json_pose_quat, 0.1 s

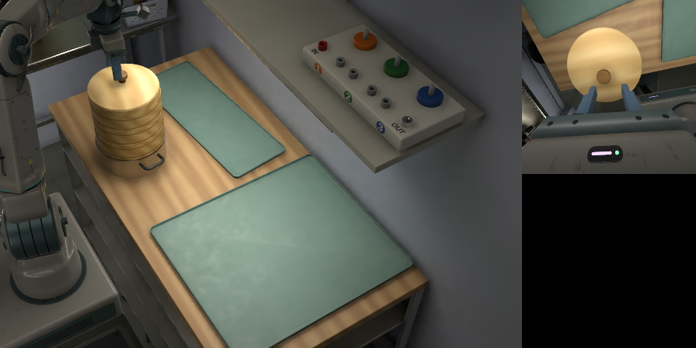R 393 322 319, 0 1 -100, -13 -99 -1, 46. Base. Camera -55 -1014 1442, 37 56 -74, 85 -53 2
{"arm": {"position": [0.393, 0.322, 0.319], "rotation": [0.004, -0.998, 0.066, 0.000], "gripper": 0.046}, "base": [0.000, 0.000, 0.000]}

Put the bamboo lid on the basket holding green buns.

{"arm": {"position": [0.351, 0.305, 0.339], "rotation": [0.003, -0.998, 0.066, 0.001]}}
